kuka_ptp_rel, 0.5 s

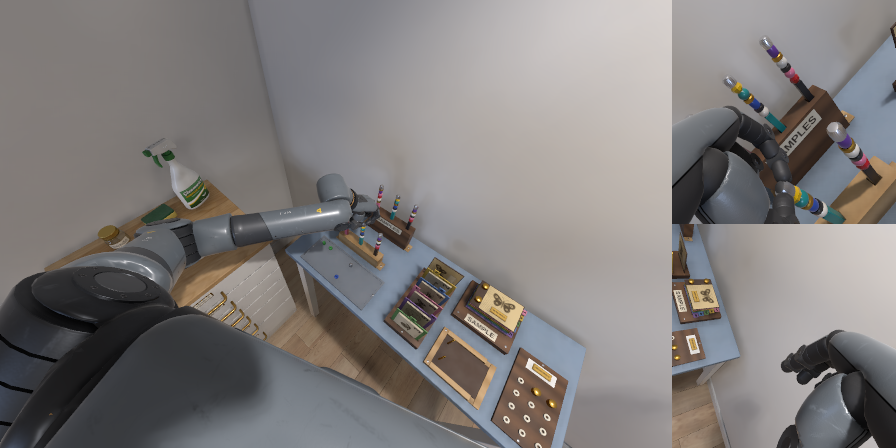R joints 62 138 -79 68 -43 86 112, 253 -681 1361, -26 -12 -96, 93 24 -28, 96, tips 17 -13 122, 29 106 123, 6 107 125, -18 107 121. L joints 29 47 -51 104 37 -50 23, 574 116 956, 1 1 -100, -82 57 0, 2, tips 18 -32 106, 25 -57 108, 6 -45 63, -14 -43 56. Torso joints 812. Base. Head 22 53. Camera 119 27 1559, 56 22 -80, 37 -93 0

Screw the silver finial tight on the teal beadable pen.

R: PTP_REL {A1 -0.03, A2 -0.10, A3 0.03, A4 -0.07, A5 -0.02, A6 0.00, A7 0.02}
L: PTP_REL {A1 4.32, A2 2.56, A3 -2.40, A4 -1.70, A5 12.99, A6 3.57, A7 -15.08}
L: GRIP(0.6)
L: SET_thumb({thumb_x 1.6, thumb_y -11.1, thumb_z -5.9})
L: SET_index({index_x 0.0, index_y 9.2, index_z -7.0})
